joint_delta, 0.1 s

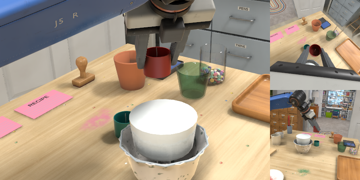R joints 111 17 62 34 85 -66, 150 -827 1049, 44 -42 -79, -68 -73 0, 49. Camera -235 -283 1332, 56 -69 -46, -79 -61 -4

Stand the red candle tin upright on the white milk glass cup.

R540471540506516462494
